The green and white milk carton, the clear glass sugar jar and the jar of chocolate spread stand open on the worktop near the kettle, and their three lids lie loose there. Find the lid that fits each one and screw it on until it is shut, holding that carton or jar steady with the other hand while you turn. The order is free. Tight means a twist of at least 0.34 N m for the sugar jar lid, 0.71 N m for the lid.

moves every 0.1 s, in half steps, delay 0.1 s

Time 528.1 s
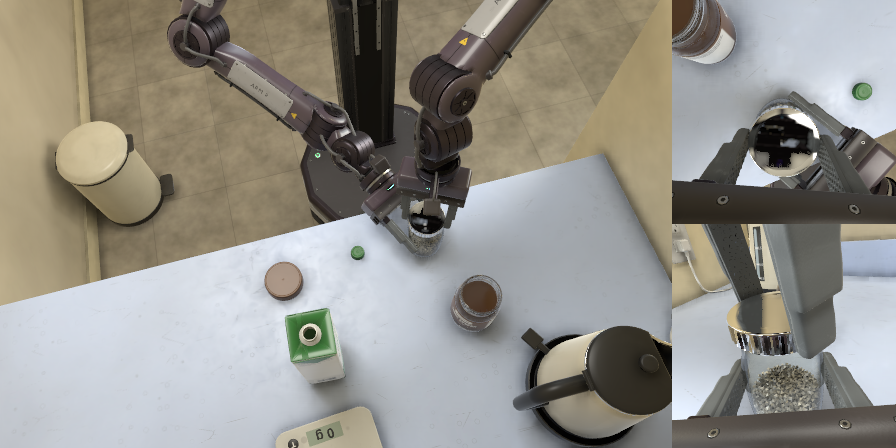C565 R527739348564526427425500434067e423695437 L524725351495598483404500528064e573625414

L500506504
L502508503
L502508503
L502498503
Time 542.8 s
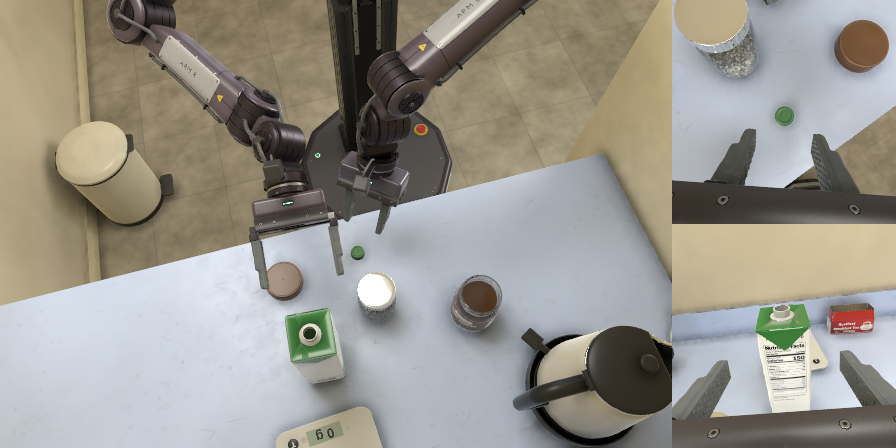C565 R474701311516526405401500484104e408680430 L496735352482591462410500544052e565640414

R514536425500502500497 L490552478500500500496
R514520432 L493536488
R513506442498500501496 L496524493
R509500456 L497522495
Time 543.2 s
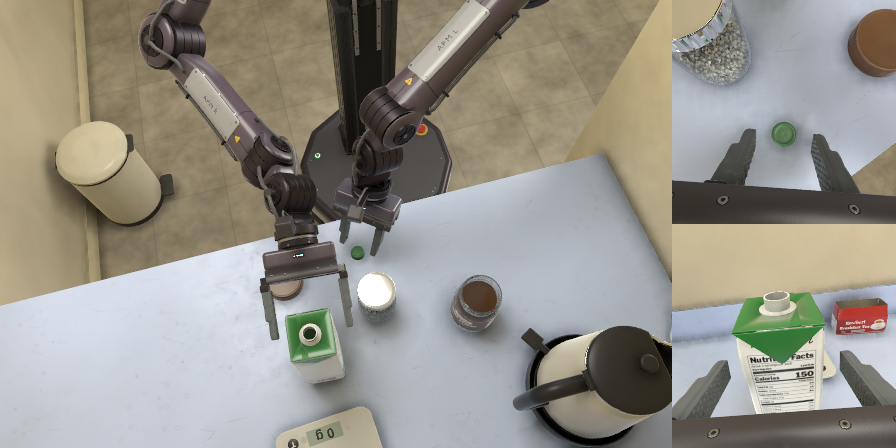C565 R477709294515526404401500485100e420683421 L493746347482591462410500544048e557648416

R506498471500500500496 L496518498498500501496
R504496486 L499508498e487520505
R502496499500500500496 L501500502500500500496
hold
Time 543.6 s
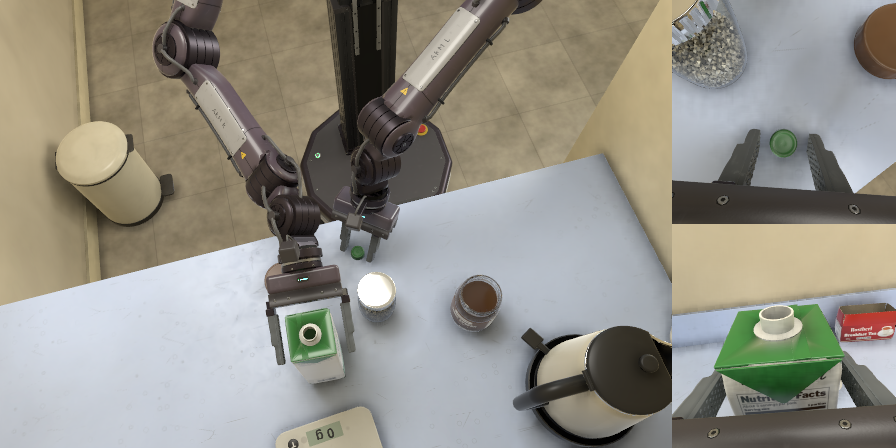C565 R478709288515526404401500485092e423683418 L492750345481590462410500544040e555651417

R500496504500500500496 L503498505500500500496
hold
R502498503500500500496 L502498503500500500496
hold
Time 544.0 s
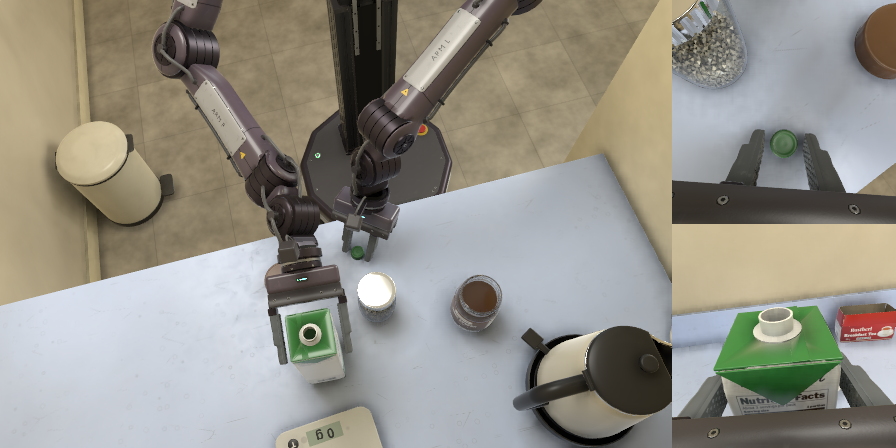C565 R478709288515526404401500485084e423683418 L493750345481591462410500544032e555651417

R502498503500500500496 L502498503500500500496
hold
R502496503500500500496 L502498503500500500496
hold
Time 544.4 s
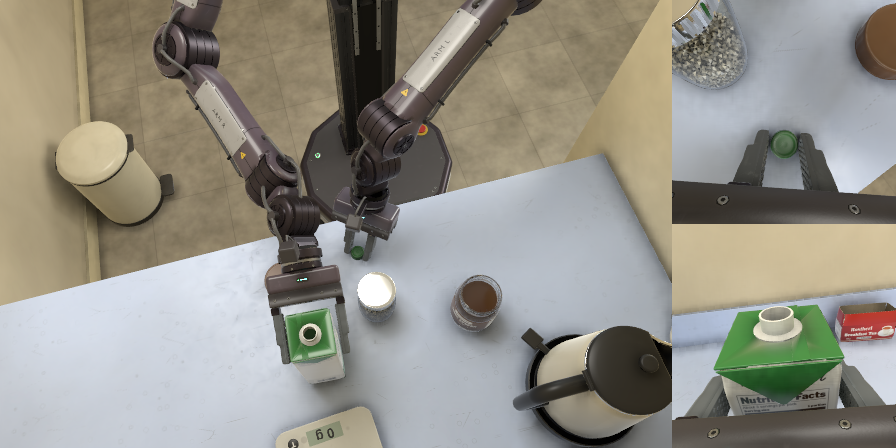C565 R478709288515526405401500485080e423683418 L493750345482591462410500544028e555651417

R501496502498500501496 L503498505498500501496
hold
R502498503500500500496 L502498503
hold
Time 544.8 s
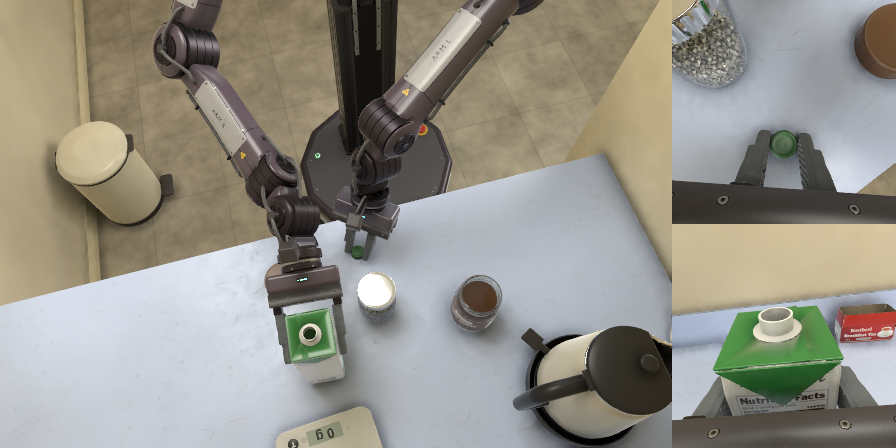C565 R478709288515525404401500485068e423683418 L493750346481590462410500544026e556651416

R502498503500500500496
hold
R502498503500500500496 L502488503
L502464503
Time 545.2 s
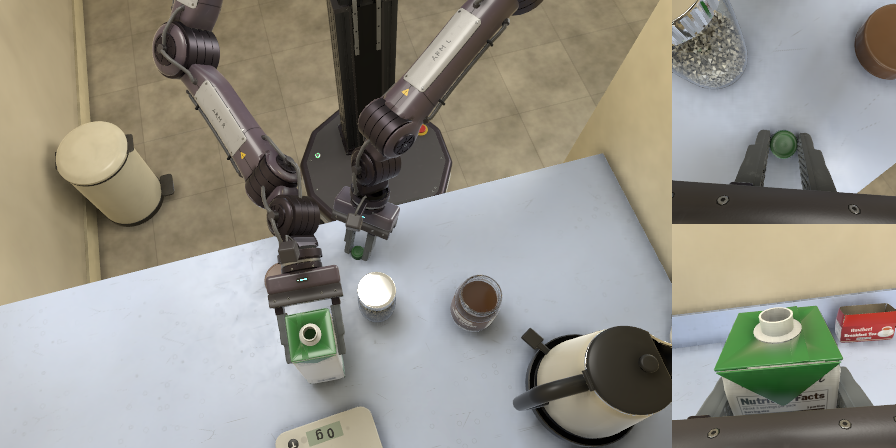C565 R478709288515525404401500485067e423683418 L492749346481590462410500544026e556651416

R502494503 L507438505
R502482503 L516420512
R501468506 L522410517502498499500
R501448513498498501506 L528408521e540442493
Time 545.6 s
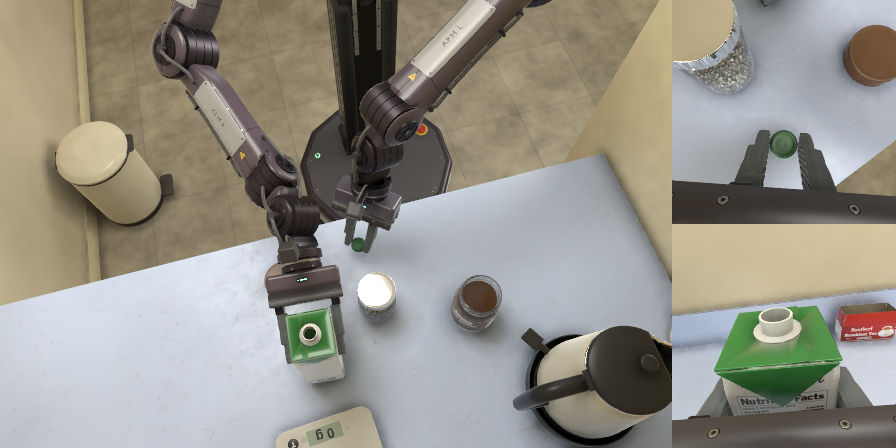C565 R478709288515526405401500484066e422683418 L494738346481590461410500544027e562644415

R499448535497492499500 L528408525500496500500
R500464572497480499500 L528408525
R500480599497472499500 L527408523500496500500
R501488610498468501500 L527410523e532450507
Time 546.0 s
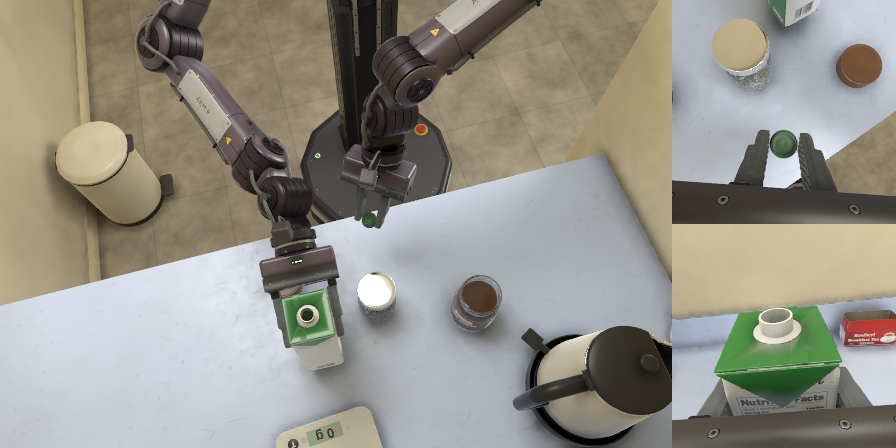C565 R478701299525526407403500474066e408679426 L500716350482590461409500541027e575629414

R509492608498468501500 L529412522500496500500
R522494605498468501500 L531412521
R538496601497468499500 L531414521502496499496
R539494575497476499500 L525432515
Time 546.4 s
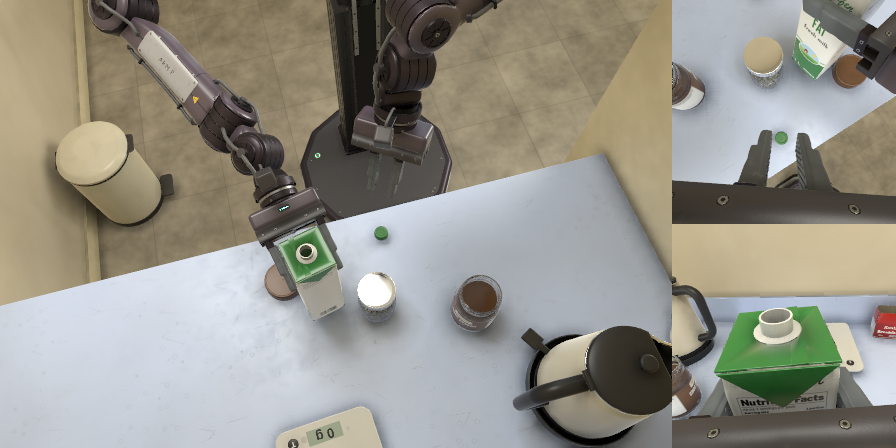C565 R480701319544527414411500454066e397670434 L505699354483590461408500539023e582621416

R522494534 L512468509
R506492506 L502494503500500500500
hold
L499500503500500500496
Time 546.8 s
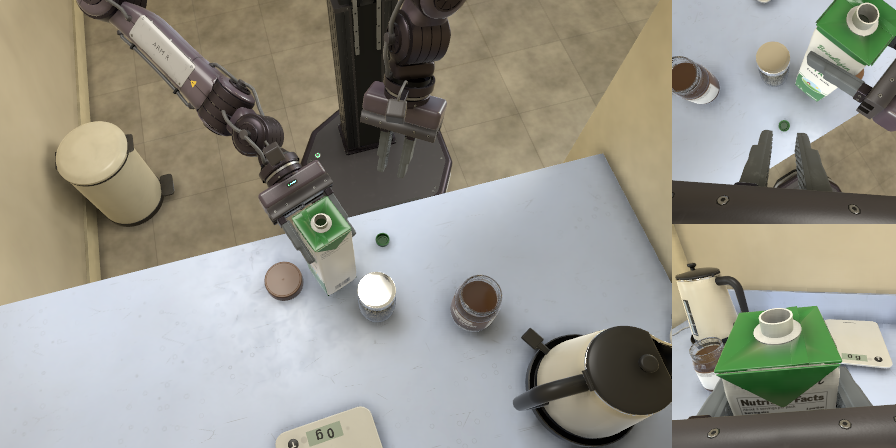C565 R485701329553526419416500445066e393667437 L508690356484591461407500538018e584617418

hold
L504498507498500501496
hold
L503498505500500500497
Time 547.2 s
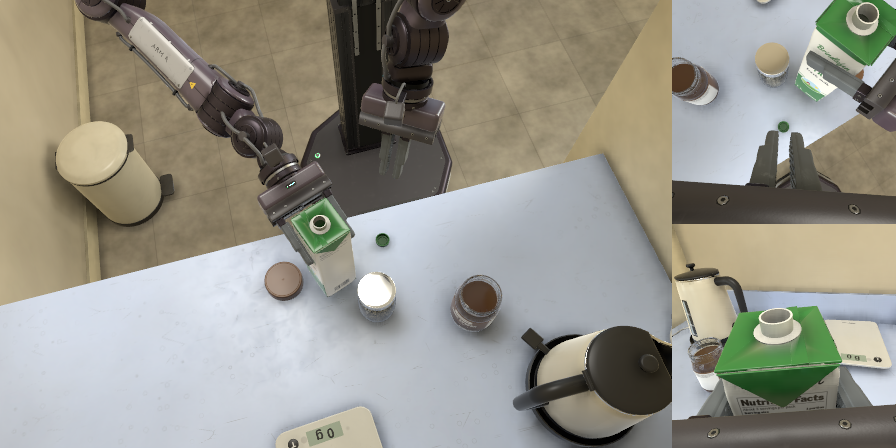C565 R484701329553526419416500445066e393667437 L508690356484590461407500538010e585617418

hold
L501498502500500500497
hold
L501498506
